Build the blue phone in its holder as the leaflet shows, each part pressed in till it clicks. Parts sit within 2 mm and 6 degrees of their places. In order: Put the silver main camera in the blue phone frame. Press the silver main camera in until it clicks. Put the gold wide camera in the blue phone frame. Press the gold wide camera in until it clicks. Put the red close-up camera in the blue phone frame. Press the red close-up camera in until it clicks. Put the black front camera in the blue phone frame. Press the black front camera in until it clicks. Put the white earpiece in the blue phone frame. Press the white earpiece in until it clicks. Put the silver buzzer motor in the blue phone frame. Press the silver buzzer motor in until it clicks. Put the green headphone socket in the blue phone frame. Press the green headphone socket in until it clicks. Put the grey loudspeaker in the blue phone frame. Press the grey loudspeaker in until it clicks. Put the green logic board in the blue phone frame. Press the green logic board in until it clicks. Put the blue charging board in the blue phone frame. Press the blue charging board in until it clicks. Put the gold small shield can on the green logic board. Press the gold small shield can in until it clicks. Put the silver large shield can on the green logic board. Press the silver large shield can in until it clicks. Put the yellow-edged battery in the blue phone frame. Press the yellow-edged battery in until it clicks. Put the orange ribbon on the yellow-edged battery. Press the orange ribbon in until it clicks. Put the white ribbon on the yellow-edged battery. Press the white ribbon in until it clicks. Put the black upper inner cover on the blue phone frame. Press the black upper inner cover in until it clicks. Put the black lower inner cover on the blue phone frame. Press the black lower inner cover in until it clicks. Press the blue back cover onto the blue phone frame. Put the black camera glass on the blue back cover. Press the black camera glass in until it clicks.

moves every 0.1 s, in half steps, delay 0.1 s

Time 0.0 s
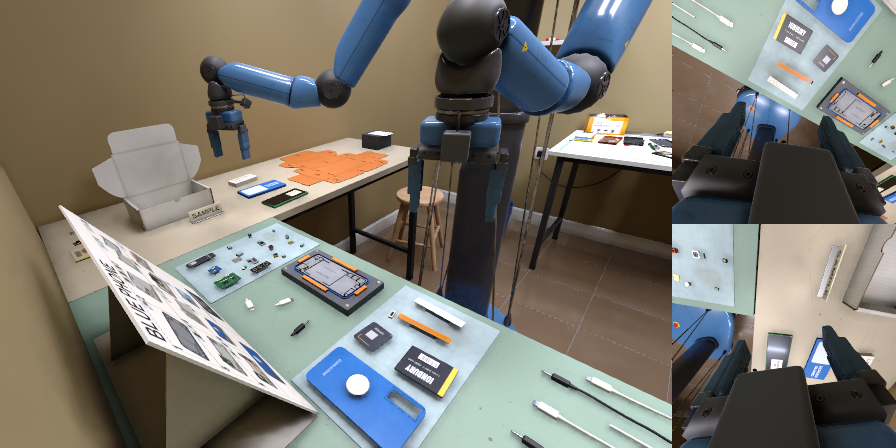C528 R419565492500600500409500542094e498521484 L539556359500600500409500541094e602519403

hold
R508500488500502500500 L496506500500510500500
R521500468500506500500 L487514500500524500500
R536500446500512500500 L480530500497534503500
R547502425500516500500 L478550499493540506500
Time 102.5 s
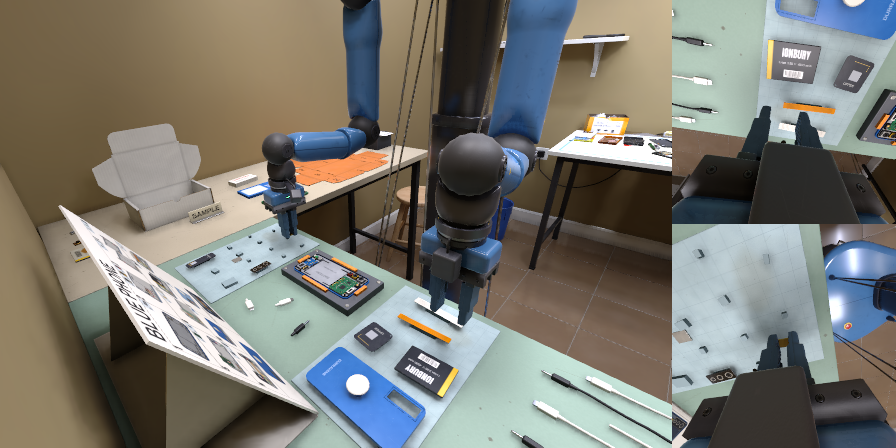C528 R463607444500600500579500561013e519553501 L538592346500600500430500571034e583552410

hold
R513496483500484500500
R528494462500464500500
R542492441500444500500
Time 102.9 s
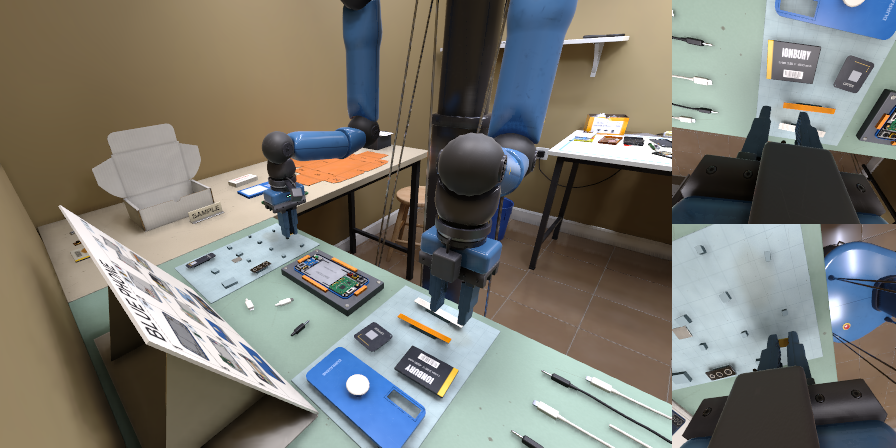C528 R464607443500600500576500565013e518553501 L538592346500600500430500571034e583552410

R551490425500428498500
R555490419500420498500
R557492417498416500500
R562494414498420500500
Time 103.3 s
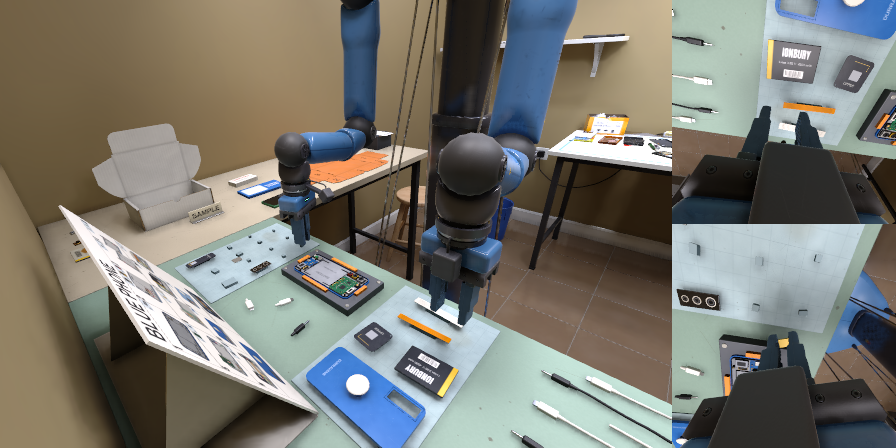C528 R476605425500600501526500597013e514553494 L538592346500600500430500571034e583552410

R566496408500424498500
R566502404500422498500
R566506404498420498500
R557508415498428498500
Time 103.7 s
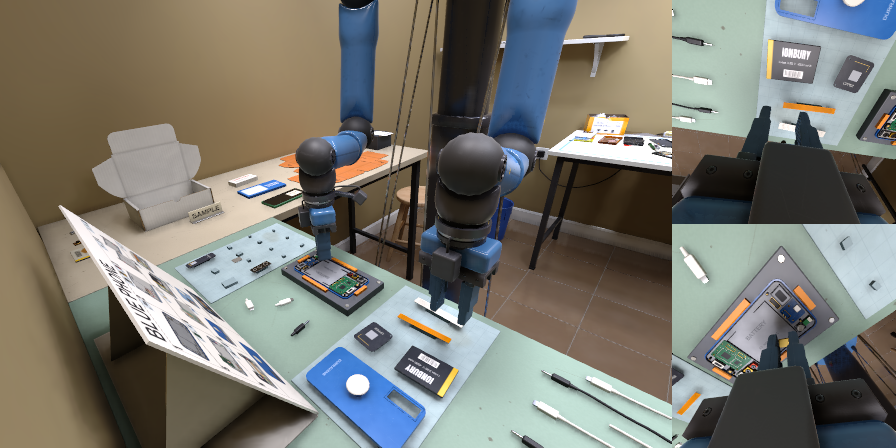C528 R489604407500600501473499596013e512552483 L538592346500600500430500571034e583552410

R546508431500440500500
R531512456498460500500
R515514479498478500500
R506510492
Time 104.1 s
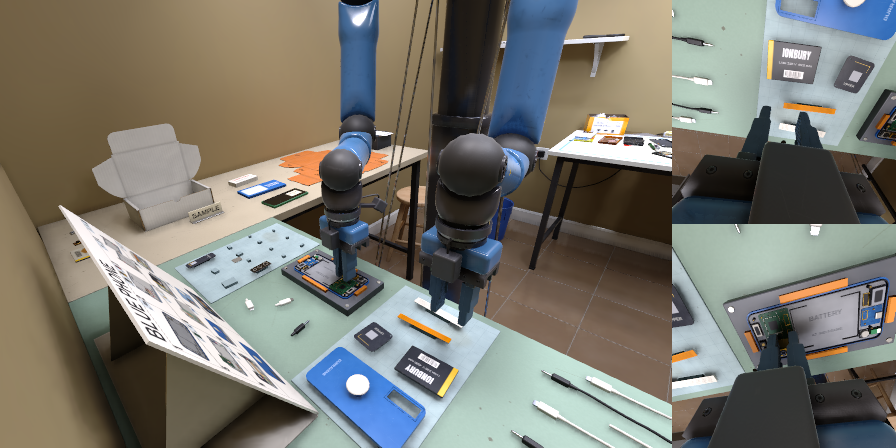C528 R500607392500600500433500574013e512548471 L538592346500600500430500571034e583552410

R500502498500498500500
hold
hold
R502504500
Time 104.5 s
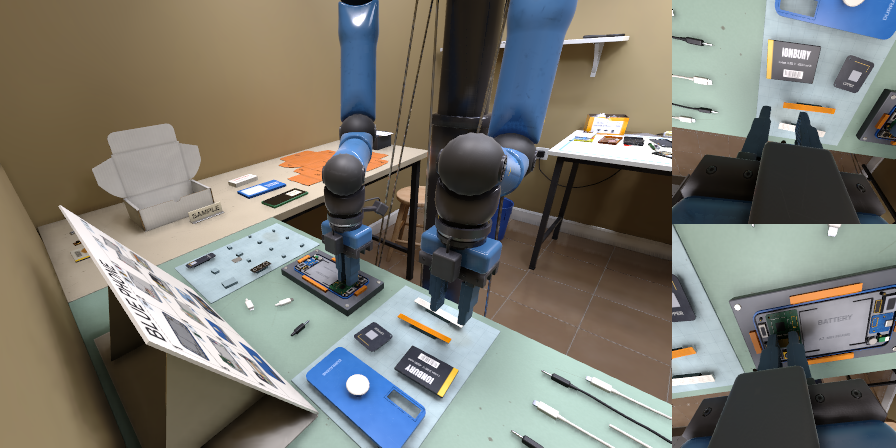C528 R500608391500600500430500571013e512548470 L538592346500600500430500571034e583552410

R502506500500498500500
R500504502
R500500502500500500510
R500500500500500500504
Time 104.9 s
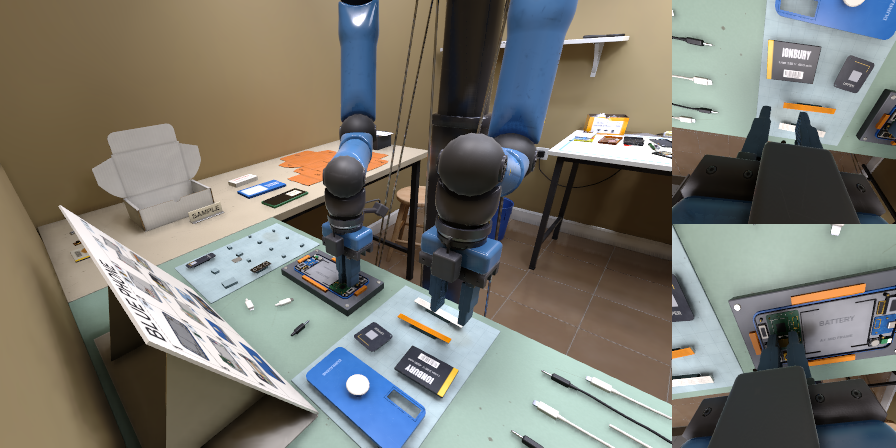C528 R500609391500600500429500571013e513548470 L538592346500600500430500571034e583552410

hold
R500494500
R504490496
hold
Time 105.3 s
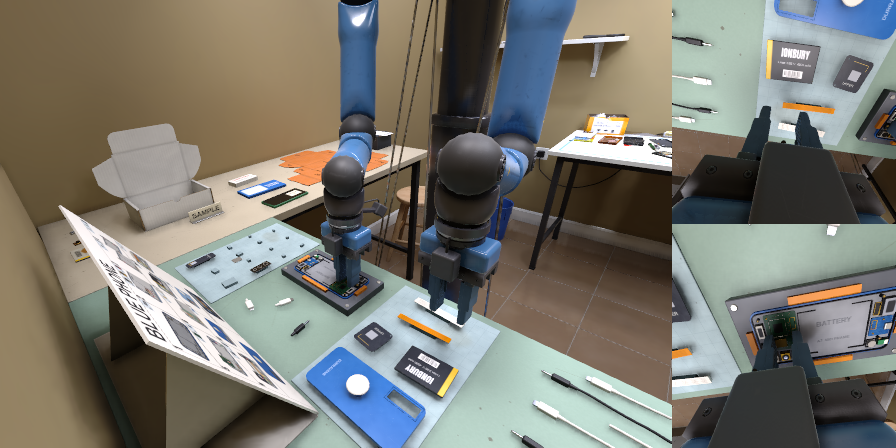C528 R500608391500600500429500571017e513548470 L538592346500600500430500571034e583552410

hold
hold
hold
hold
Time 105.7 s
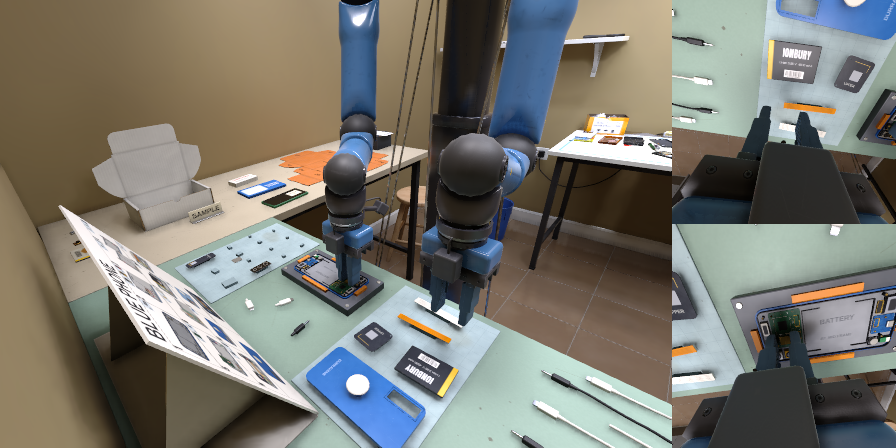C528 R501608391500600500429500571017e513548470 L538592346500600500430500571034e583552410

hold
R500498500
hold
hold
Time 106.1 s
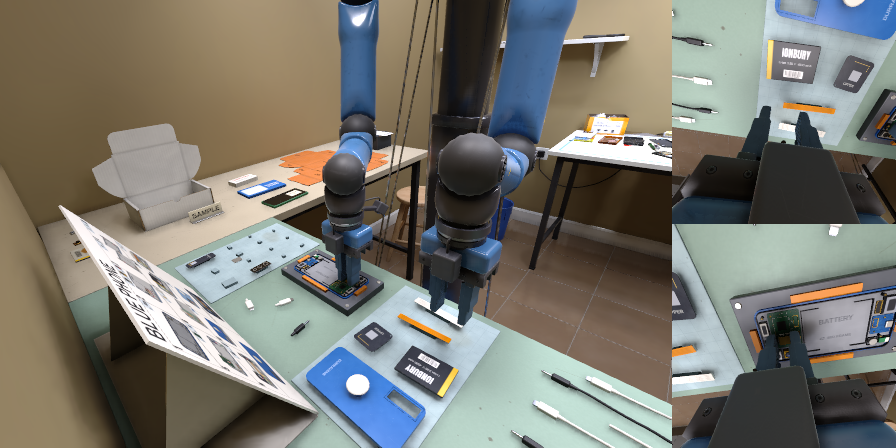C528 R500608391500600500429500571017e513548470 L538592346500600500430500571034e583552410

R500500500500500500483
hold
hold
hold
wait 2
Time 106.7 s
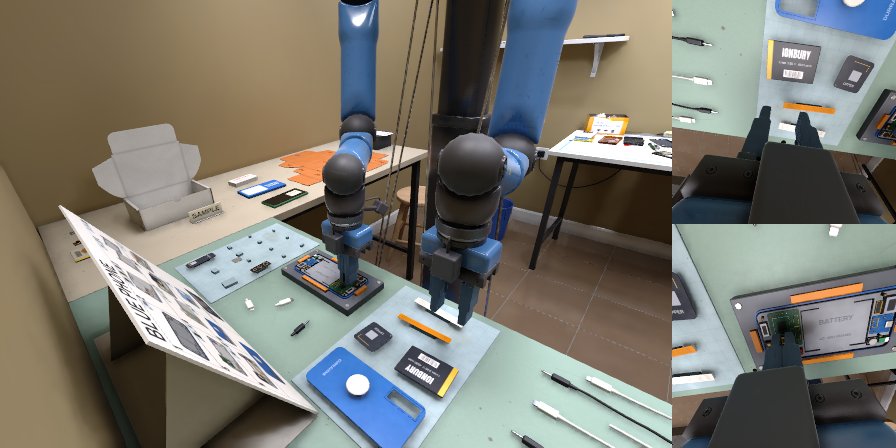C528 R500608391500600500429500571000e513548470 L538592346500600500430500571034e583552410

hold
R498510500500502500500
R498520500
R500524500
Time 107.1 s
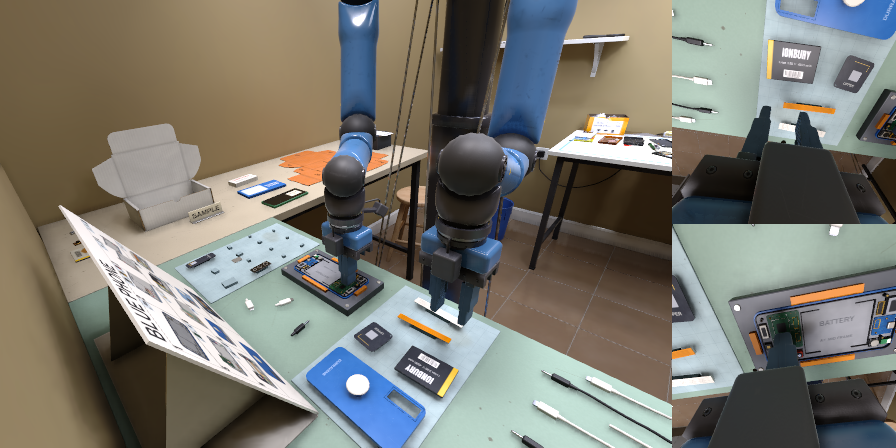C528 R500609391500600500430500571000e512548470 L538592346500600500430500571034e583552410

R500532500
R500534502
R498532502
R498518502502500498500
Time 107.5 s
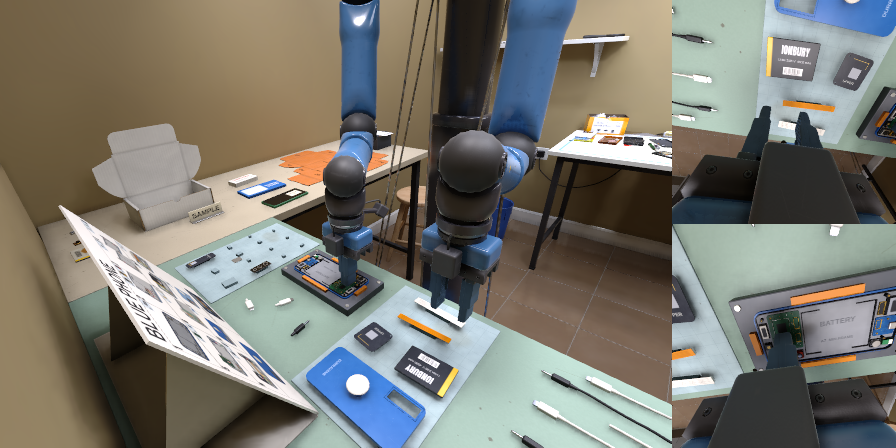C528 R500609391499600499430500571000e512548469 L539592347500600499430500571034e583552410

R500504502
R500502502
R500502500
hold
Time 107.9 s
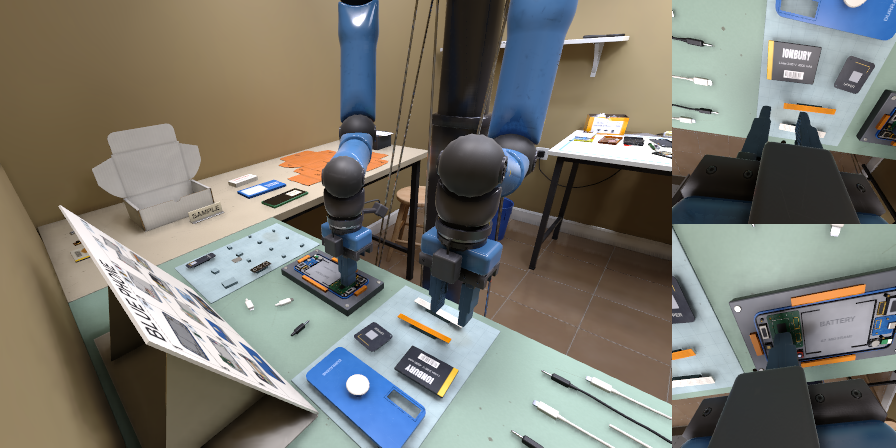C528 R500609390500600500430500571000e512548469 L538593346500600500430500571034e583552410

hold
R500492502
R496484504500498500532
R477486509500488500500
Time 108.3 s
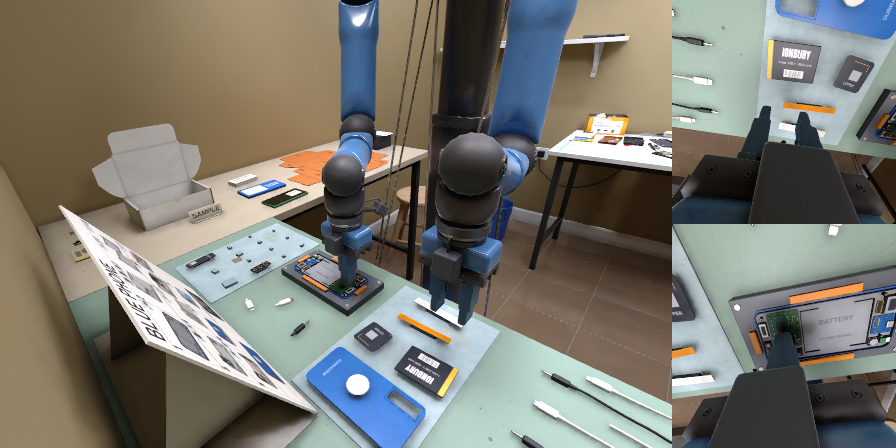C528 R500607391500600500429500571000e512548470 L538592346500600500430500571034e583552410

R457490521500474500500
R432492536500456500500
R409494546500442500500
R397494552500436500500
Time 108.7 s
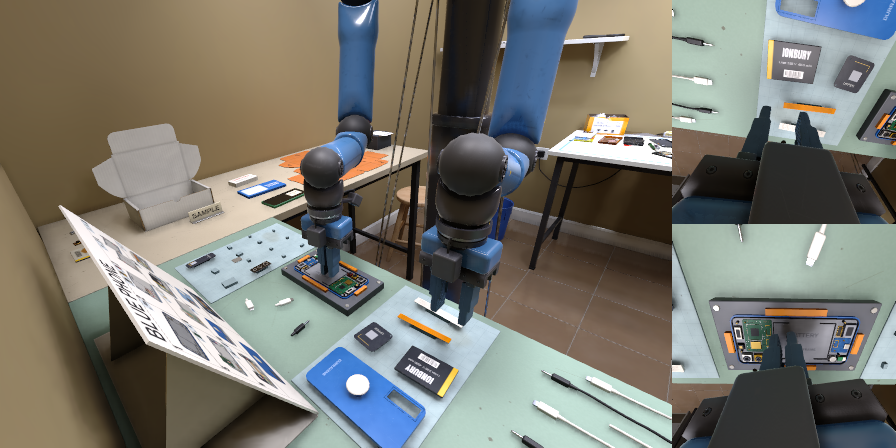C528 R485605398500600500411500545023e509549474 L538592346500600500430500571034e583552410

R392496553500432500500
R392498553500430500500
R392500553500432502500
R390504553500432502500
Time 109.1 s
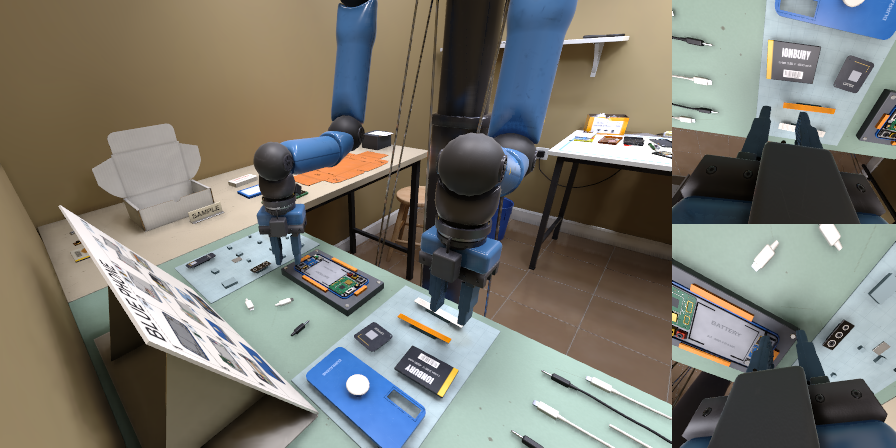C528 R464605408501600499400501501032e505550477 L538592346500600500430500571034e583552410

R390506553500432502500
R397508552500434502500
R405508546502438502500
R426508535502452502500
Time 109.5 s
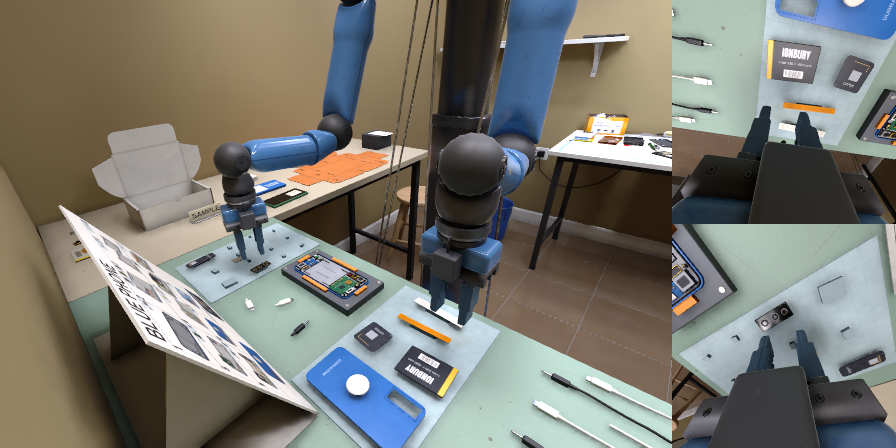C528 R441606420501600499412501452032e497548478 L538592346500600500430500571034e583552410

R448504525500468502500
R475502512500484502500
hold
hold
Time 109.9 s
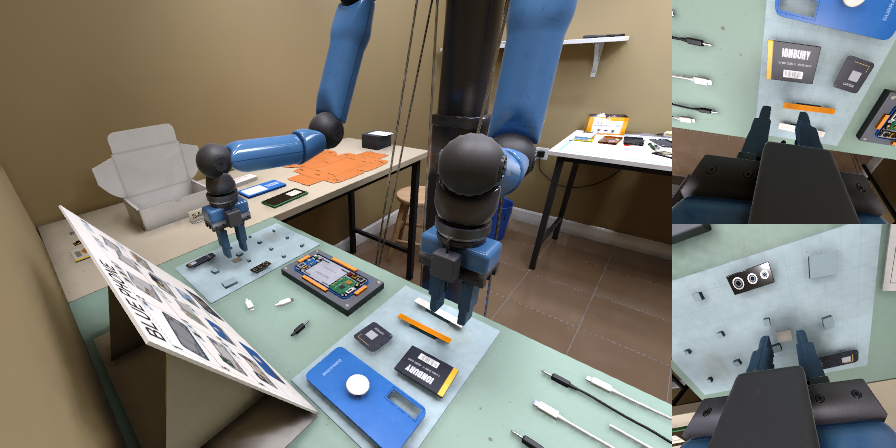C528 R431607425500600500424500435032e492547477 L538592346500600500430500571034e583552410

hold
R500500500
R500510500
R502528500500498500500
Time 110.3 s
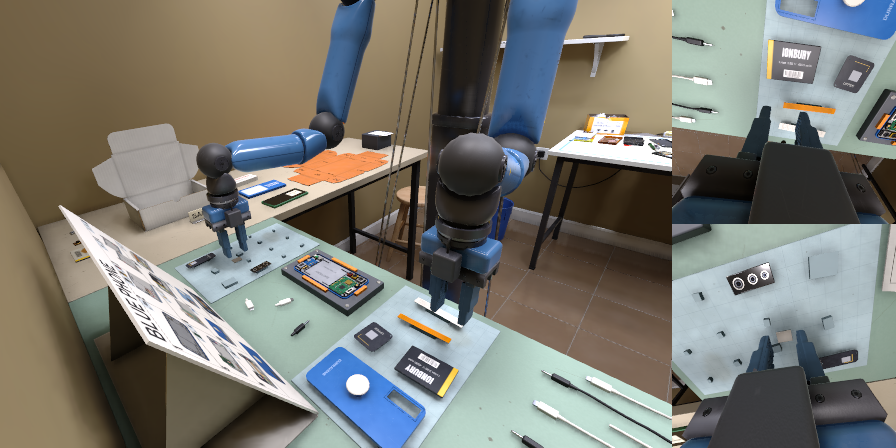C528 R431608425500600500424500435032e492547477 L538592346500600500430500571034e583552410

R502534502
R500526502
R500516500
hold
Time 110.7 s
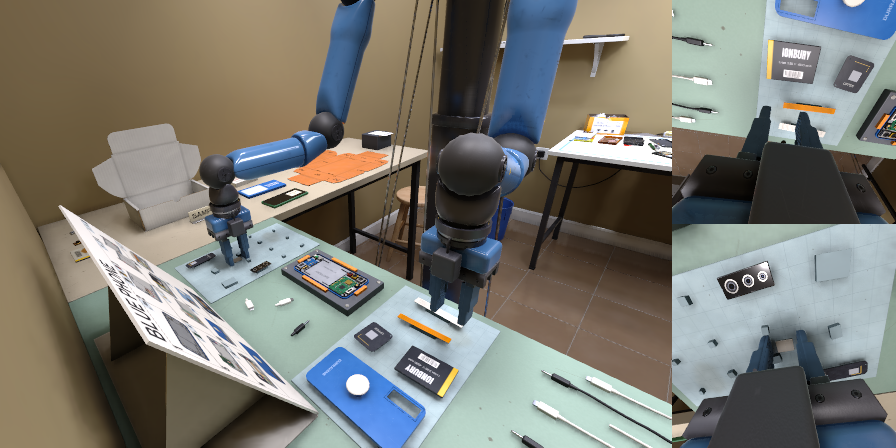C528 R431614425500600500425500434032e491547477 L538592346500600500430500571034e583552410

R502502500500500500483
hold
hold
hold
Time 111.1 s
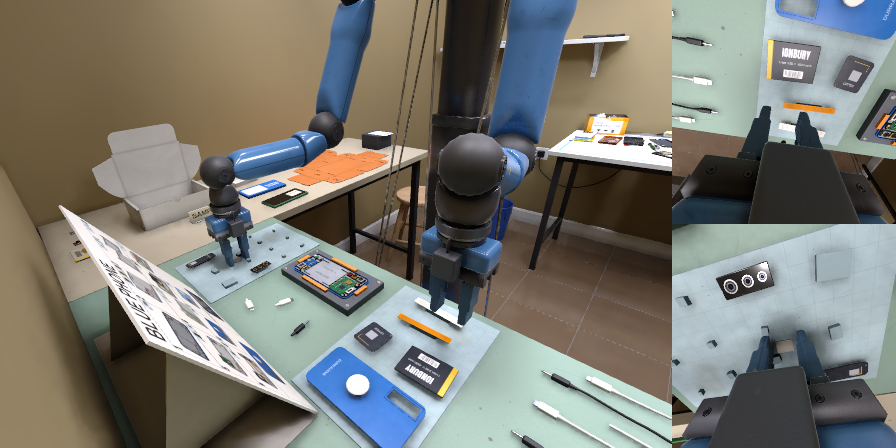C528 R431614425500600500425500434028e491547477 L538592346500600500430500571034e583552410

hold
hold
hold
R500490500500500500490
R500478500
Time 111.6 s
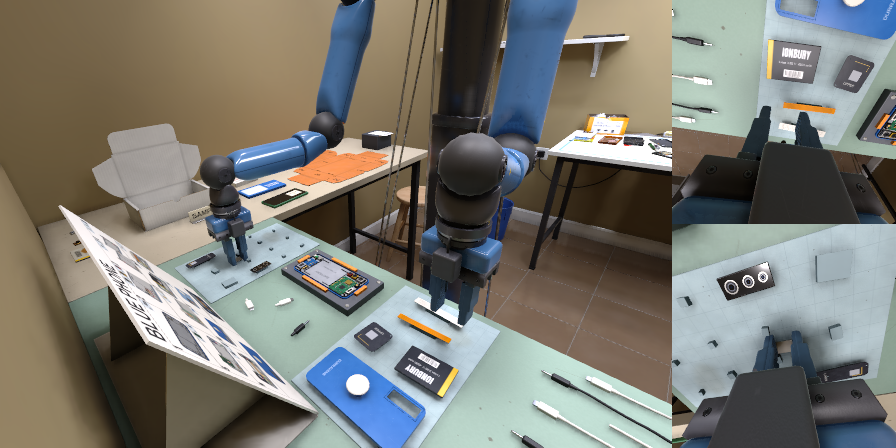C528 R432613425500600500425500434021e492547477 L538592346500600500430500571034e583552410

R500468500
R500464500
R500476500
hold
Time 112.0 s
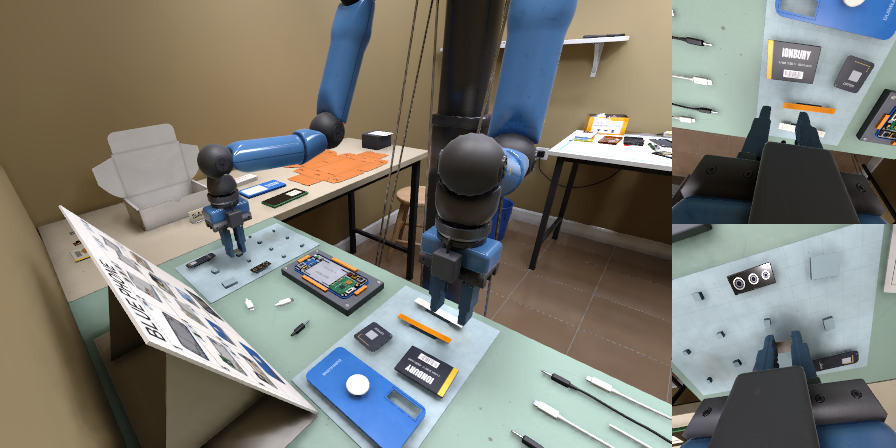C528 R432607425500600500425500434021e492547478 L538592346500600500430500571034e583552410

hold
hold
R514498493500518500500
R531496484500540500500
R544494477500560500500
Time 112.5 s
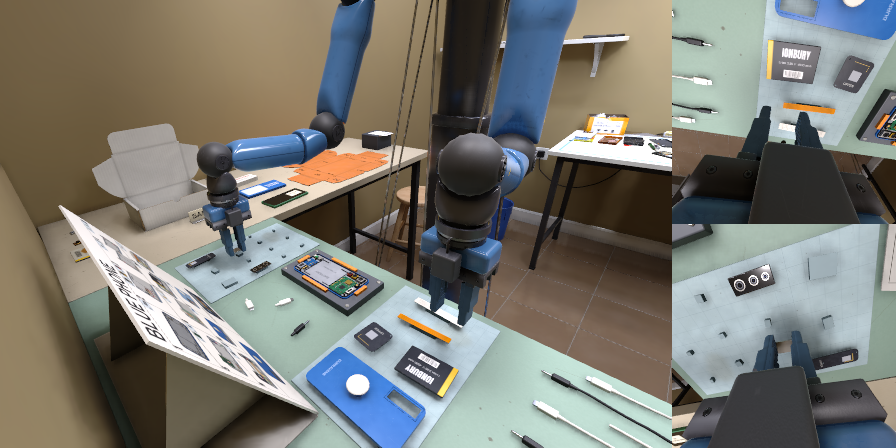C528 R434607424500600500418500442021e493547478 L538592346500600500430500571034e583552410

R552492469500574500500
R558494468500582498500
R556494470500584498500
R554494469500584500500
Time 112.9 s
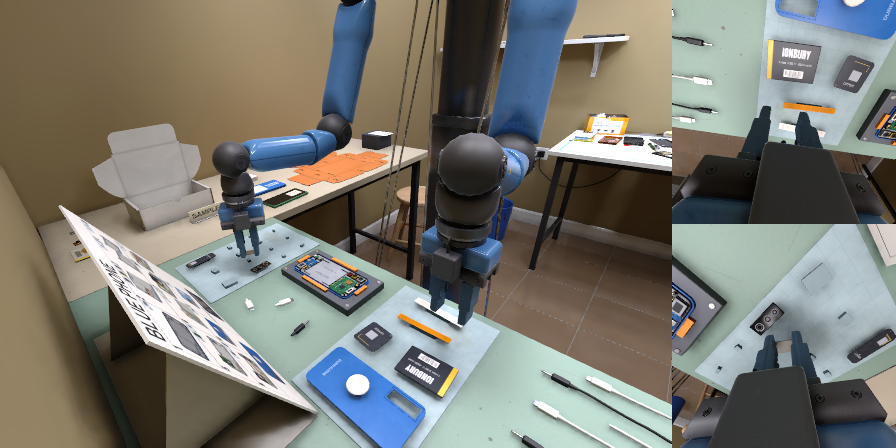C528 R444605418500600500401500488021e497548477 L538592346500600500430500571034e583552410

R552496469500584500500
R552496473500584500500
R552496471500584500500
R558496466498582500500
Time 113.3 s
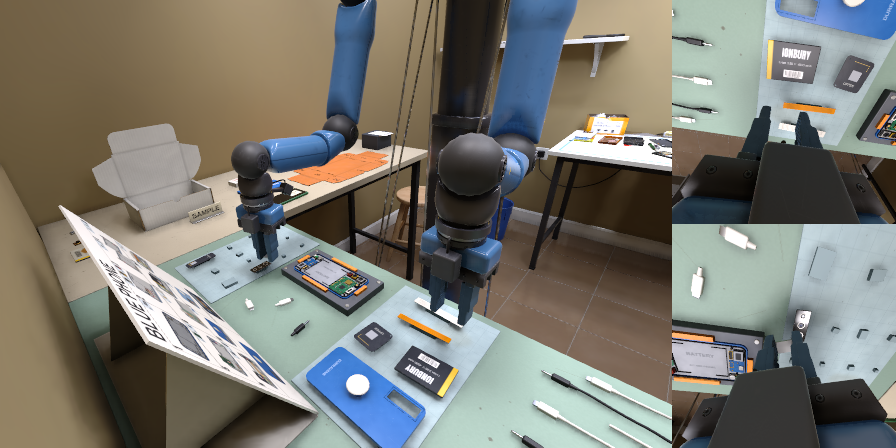C528 R456604411500600501414499550021e501549477 L538592346500600500430500571034e583552410

R565498462498582500500
R571500460500584498500
R571500460500584498500
R567502462500584500500
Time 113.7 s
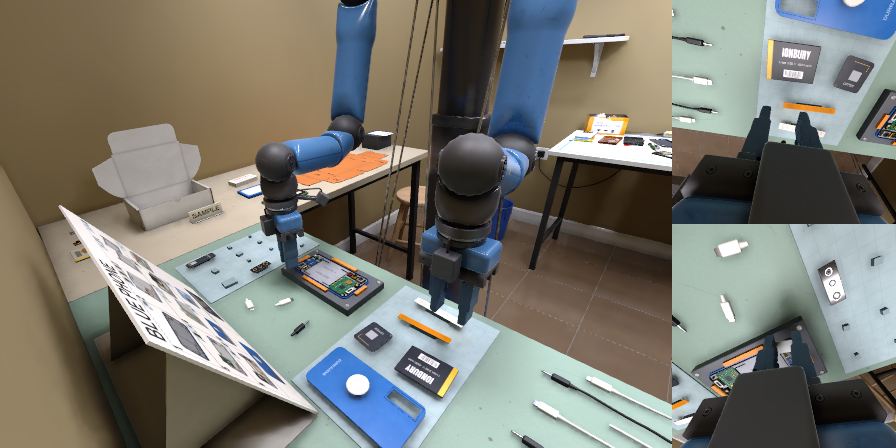C528 R470604403500600500461500592021e505549475 L538592346500600500430500571034e583552410

R564504464498584500500
R562504466498584500500
R558504468500584500500
R554504469500578500500
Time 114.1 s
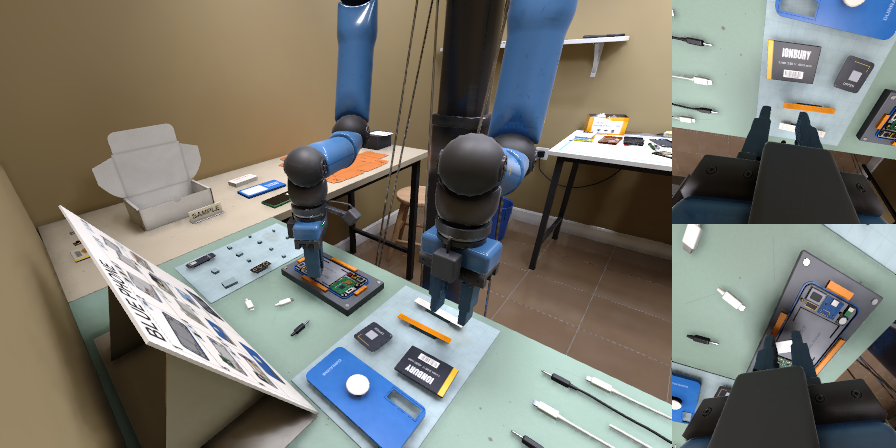C528 R485605395500600500524500597021e508548471 L538592346500600500430500571034e583552410

R548506473500568500500
R533510482498546498500
R517514489498526498500
R506510496
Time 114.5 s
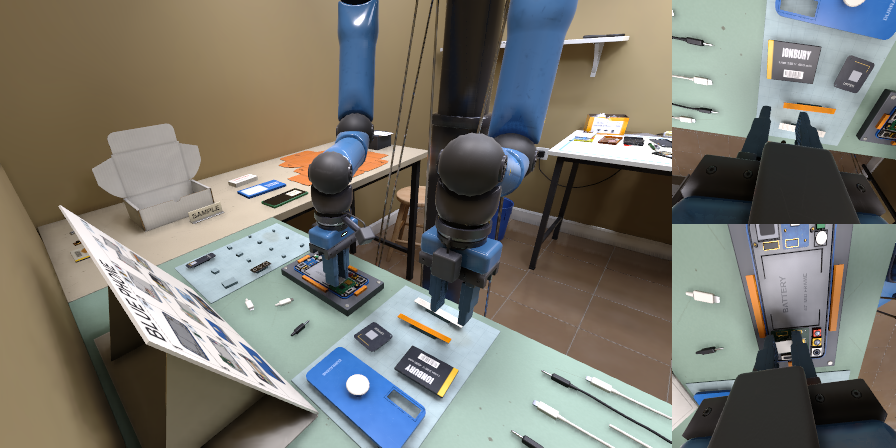C528 R495607389500600500567500574021e511547467 L538592346500600500430500571034e583552410

R502502500500502500500
hold
hold
R498504500
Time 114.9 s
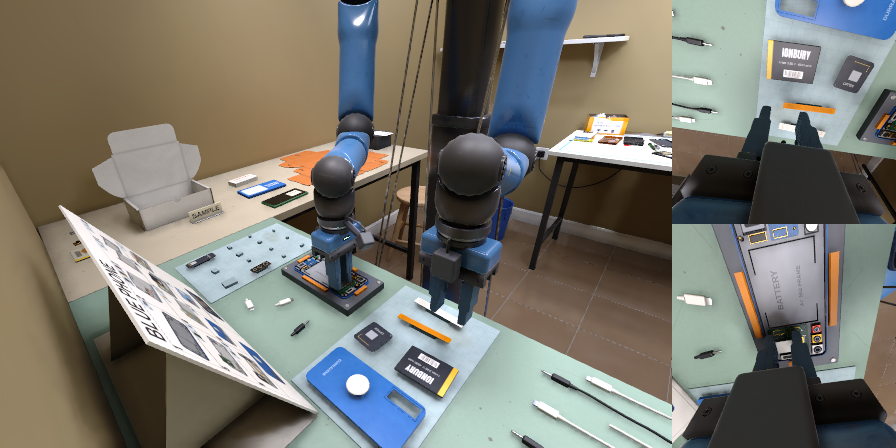C528 R496608388500600500571500571021e511547467 L538592346500600500430500571034e583552410

R498506500
R500504500
R500502500500502500510
R500500500500502500506
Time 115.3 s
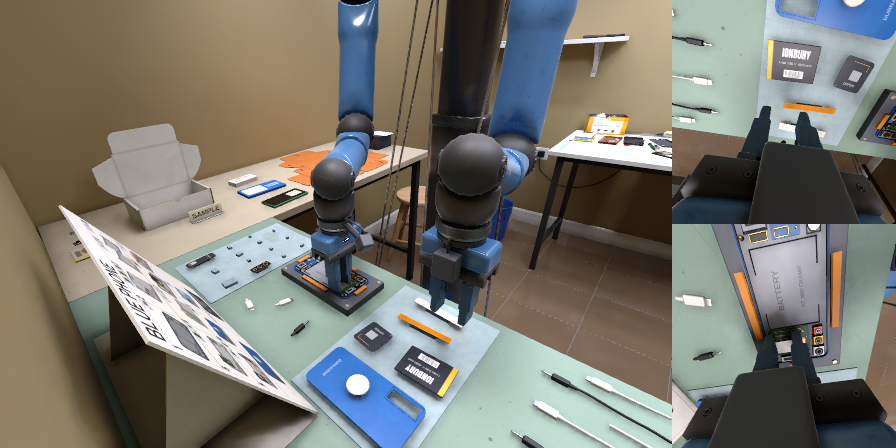C528 R496609388500600500571500570021e511547467 L538592346500600500430500571034e583552410

hold
hold
hold
hold
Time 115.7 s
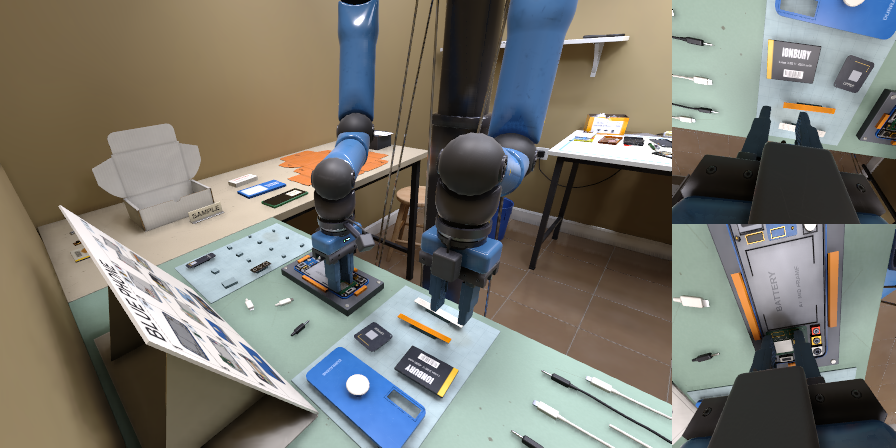C528 R496609388500600500571500570027e511547467 L538592346500600500430500571034e583552410

hold
R500496500
R502492500
R504494496
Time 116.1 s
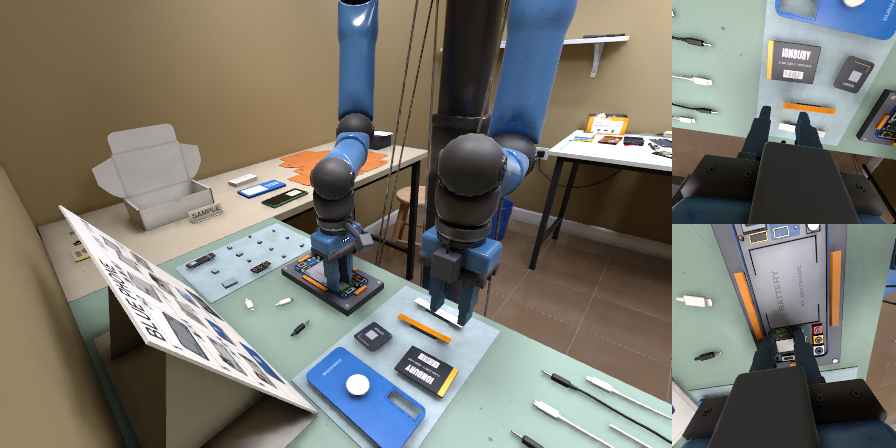C528 R496608388500600500571500570027e511547467 L538592346500600500430500571034e583552410

R506498494
R506498494
R502500498
hold
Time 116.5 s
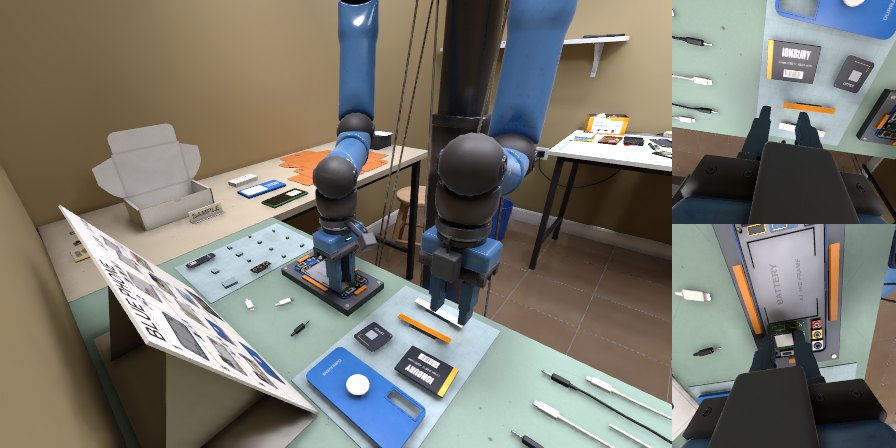C528 R497608387500600500571500570027e511547466 L538592346500600500430500571034e583552410

hold
R500500502500500500473
hold
R500498500
hold
